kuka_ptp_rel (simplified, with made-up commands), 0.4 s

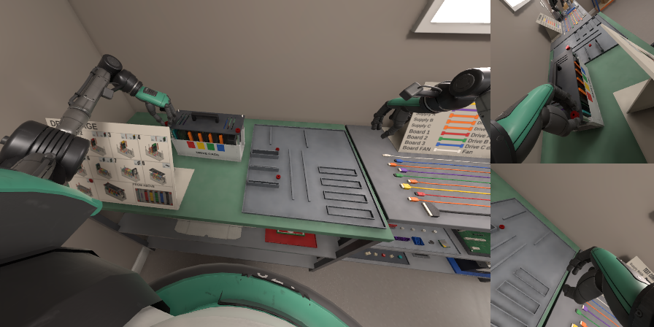R joints 51 38 -28 83 49 -79 3, 609 -275 236, 0 -1 -100, 96 27 -1, 28, tips 15 25 124, 24 68 125, 7 68 125, -10 40 66, -21 39 60. L joints 54 51 -23 47 86 -95 -84, 515 476 183, 1 1 -100, -38 92 0, 9, tips 15 -32 124, 24 -56 126, 6 -57 126, -10 -41 56, -22 -41 52. Torso joints 368. Base. Head 17 49. Camera 85 22 572, 61 19 -77, 28 -96 -1

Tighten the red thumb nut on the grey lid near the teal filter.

R: PTP_REL {A1 0.04, A2 -0.05, A3 -0.02, A4 -0.15, A5 0.00, A6 0.04, A7 -0.07}
L: PTP_REL {A1 -0.36, A2 0.08, A3 0.34, A4 0.28, A5 0.37, A6 0.15, A7 -0.24}
L: GRIP(0.0)
L: SET_thumb({thumb_x -1.3, thumb_y 0.6, thumb_z 0.1})
L: SET_ring({ring_x -0.4, ring_y -0.7, ring_z -0.9})
